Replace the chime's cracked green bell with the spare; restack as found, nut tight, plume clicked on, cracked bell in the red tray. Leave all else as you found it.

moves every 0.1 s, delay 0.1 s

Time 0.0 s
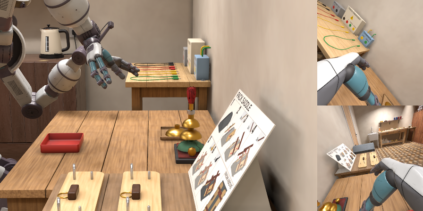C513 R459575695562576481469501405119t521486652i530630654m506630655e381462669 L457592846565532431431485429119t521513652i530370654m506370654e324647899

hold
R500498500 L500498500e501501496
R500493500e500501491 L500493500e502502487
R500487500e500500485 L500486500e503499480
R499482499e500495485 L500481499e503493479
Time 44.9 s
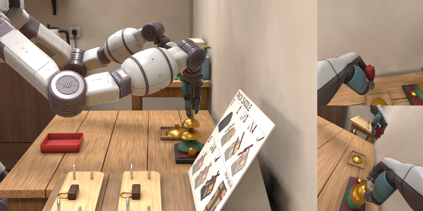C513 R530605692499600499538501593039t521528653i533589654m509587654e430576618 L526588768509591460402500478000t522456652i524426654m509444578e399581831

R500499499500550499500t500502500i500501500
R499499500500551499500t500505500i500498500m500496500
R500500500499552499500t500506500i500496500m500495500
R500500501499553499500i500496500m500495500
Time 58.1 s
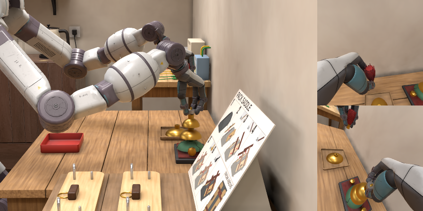C513 R530604691501600498565501576019t522537653i533577654m509577655e421589623 L526588768509591461402500478000t523456653i525426654m509444579e399581831

R501500500501447501500e531471507
R501500500501446501500t498513496
R501501500500445501500t498513497
R501501500500443501500t499506499i500498500m500496499
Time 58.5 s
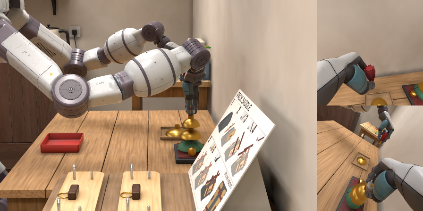C513 R530604691501600500493500600019t522537653i533577654m509577655e435575629 L526588768509591461402500478000t523456653i525426654m509444579e399581831

R501500500500442501500t501500500i500501500m500500501
R501500500499457502500m500501500
R501500500499480502500t500499500i500501500e515477516
R500500500499508501500i500501500m500501500e498498488
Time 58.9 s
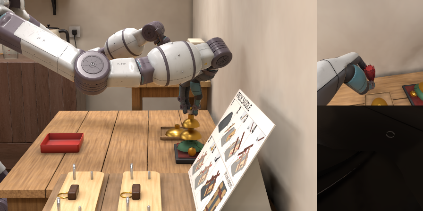C513 R531604691500600501439500579022t523536653i534578655m508577655e446563639 L526588769509591461402500478000t523456653i525426654m509444579e399581831

R499500499499534500500t499499500i500502500m500502500
R498501499500550500500t499495500i500506500m500506500
R499499499501555500500t499492500i499509500m500509500 Lt502480493
R500499501501555499500i500506500e459541474
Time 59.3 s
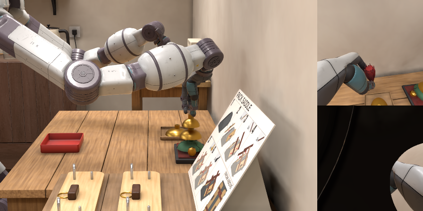C513 R530604691499600499495501600032t521531653i534584655m508583655e436573626 L526588768509591461402500478000t523456653i525426654m509444579e399581831

R500499502501553499500t500498500e459549497
R500499501501553499500e461548508
R500501500501553499500
R500499499500553498500t500504500i500498500m501497500
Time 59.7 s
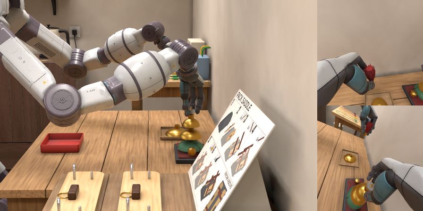C513 R531604692499600500559501581038t521529653i534587655m508587655e424587625 L526588768509591460402500478000t522456653i525426654m509444579e399581831

R499499499500553499500t500507500i500495500m501494500e479526519
R500499500499554499500i500495500
R500500502499556499500t500505500i500495500m500494500
R500500501499558499500t500505500i500495500m500494500
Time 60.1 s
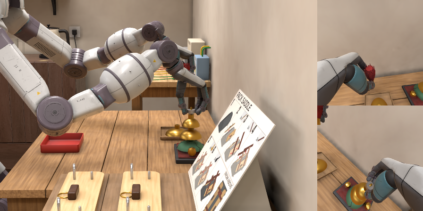C513 R530604691499600501600501506027t521534654i534582655m509581655e415599637 L526588768509591461402500478000t522456653i525426654m509444578e399580831

R501500501499558499500t501500500i500495500m500494500
R501499500498556500500i500495500m500499499
R500498501497537500500t501504499i500499500m500498499
R500499501497513500500t502512497i499498499m499497498
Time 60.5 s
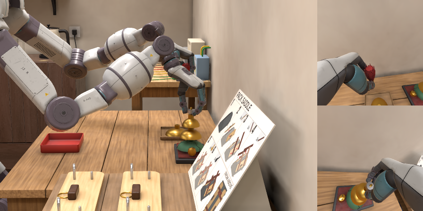C513 R530604691500600502581501441024t521534654i534577655m509578655e417601654 L526588768509591461402500478000t522456653i525426654m509444578e399580831

R500500500498482500500t502517496i499496498m499492497e497501479
R500500499499458500500t502517496i499495498m499491497
R500500498500445500500m500492497
R500500498501442500500
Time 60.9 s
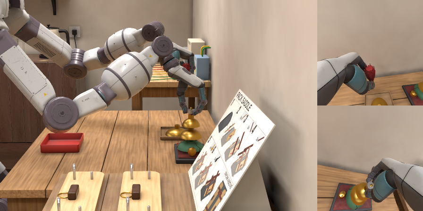C513 R530604692500600499596500472020t522536653i534577654m509577655e416601649 L526588768509591460402500478000t522456653i525426654m509444579e399581831

R500500499502442500500t499516496
R501500499502443500500
R501500499502445500500
R501500499502446501500
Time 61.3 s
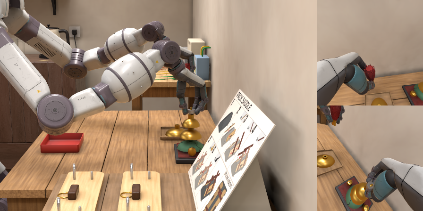C513 R530604691500600498585501552020t522537653i534578654m509577655e417596630 L526588768509591460402500478000t522456653i525426654m509444579e399581831

R501501500502447501500
R501501500502448501500
R501501500501446501500
R501501500501444501500
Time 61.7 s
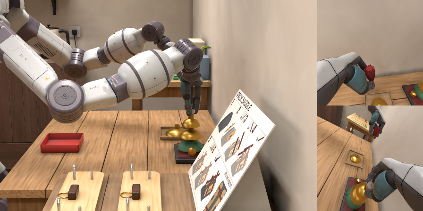C513 R530604691501600499515501599020t522537653i534578654m509577655e431580626 L526588768509591461402500478000t522456653i525426654m509444579e399581831

R501501500501443501500t499508498i500497499m500496499
R501501501500442501500t500499500i500499500m500499500
R501500501500455501500i500501500m500501500
R501500501499477501500t500499500
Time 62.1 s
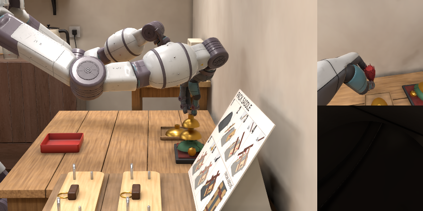C513 R530604691501600501447500585022t523535654i534578654m509578655e443566636 L526588768509591461402500478000t522456653i525426654m509444579e399581831

R500500500499493501500i500501500m500502500
Rt500499500i500501500
Rt500495500i500505500m500505500
Rt499492500i500508500m500508500
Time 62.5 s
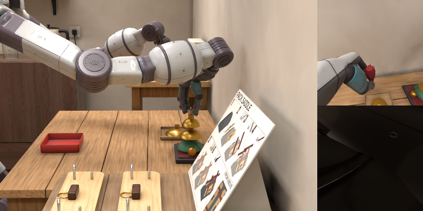C513 R530604691500600500438500578025t522534654i534580654m509580655e447561641 L526588768509591461402500478000t522456653i525426654m509444579e399581831

Rt499495500i500506500
Rm500504500
R500500500500501500500
R500500500500517500500e490512484
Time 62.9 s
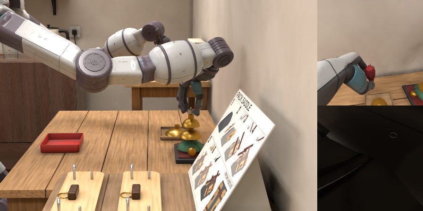C513 R531604691500600500438500578038t522528654i534587654m509587655e447561641 L526588768509591460402500478000t522456653i525426654m509444579e399581831

R500501500500539500500t500501499 Lt504480493i502520492
R499501498500552500500
R499499498501555499500t500501500
R499498500502555499500e458542476
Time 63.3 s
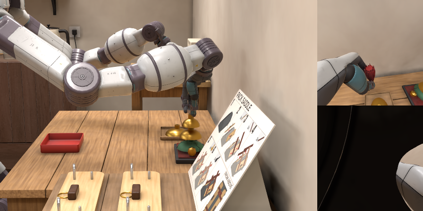C513 R531604691499600498489502599037t522529653i534587654m509587655e439571631 L526588768509591460402500478000t523456653i524426654m509444578e399581831

R499499501502554499500e459544492
R500500501501553499500
R500501500500552499500e470533502
R500499500500552498500t500503500i500498500m500497500
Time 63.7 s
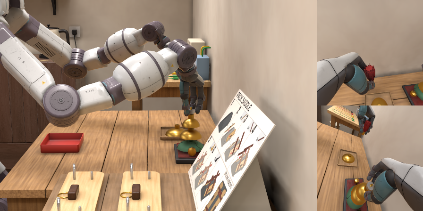C513 R531604691498600500569501572037t522529654i534587654m509587655e421590626 L526588768509591460402500478000t523456653i524426654m509444578e399581831

R500499501500553498500t500506500i500495500m500494500
R500498501499555499500
R500499501499556499500t499505500i500495500m500494500
R500499501499557499500t499505500i500495500m500494500
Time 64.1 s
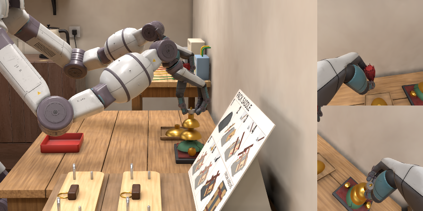C513 R530604691499600501599501512027t522535654i534582654m509582655e416597633 L526588768509591461402500478000t523456653i524426654m509444578e399581831

R500500501498558499500t500500499i500495500m500494500
R500500501498553500500i500495500m500494499
R500499502498532500500i500495500m500497499
R501499502498507500500t501507499i499499500
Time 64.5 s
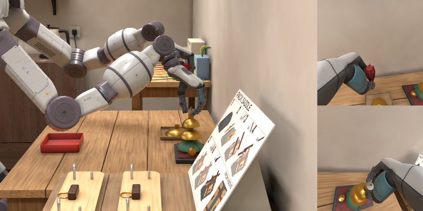C513 R530604691500600502578501438023t521533653i534577655m509577655e418600657 L526588768509591460402500478000t523456653i524426654m509444578e399581831

R500500501498477500500t501513498i499498499m500495498
R499500500499454500500t502518496i499496498m499493497
R499500499500444500500t501515497e490498444
R500500499501442500500t500515496i499494498m499491496 Lt502480493
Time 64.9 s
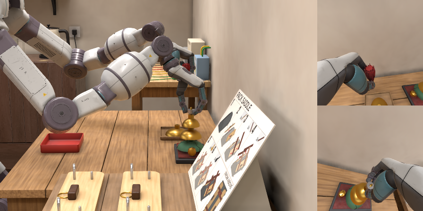C513 R530604691499600499599500486020t522536653i534578655m509577655e416600642 L526588768509591460402500478000t523456653i524426654m509444578e399581831

R501501499501443500500
R501501500502445500500
R500500500502446500500m500492497
R501501499502447501500
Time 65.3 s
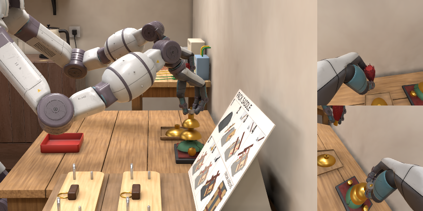C513 R530604691500600498584501554020t522536653i534577654m508577655e417595629 L526588768509591460402500478000t522456653i524426654m509444578e399581831

R501501499502448501500
R501501500502448501500e530471507
R501501500501446501500t499514496
R501501500501444501500m500493497
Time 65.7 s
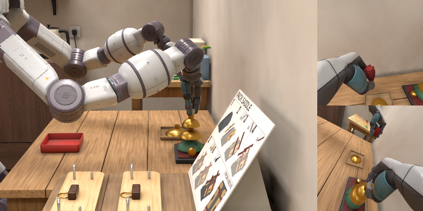C513 R530604691501600499523500597020t522536653i534578654m509577655e427583625 L526588768509591461402500478000t522456653i524426654m509444578e399581831

R501501500500443501500t499506499i500497500m500496499
R501501500500443501500t501500500i500501500m499500500
R501500500499457501500t500499500m500501500
R500500500499479501500t500499500
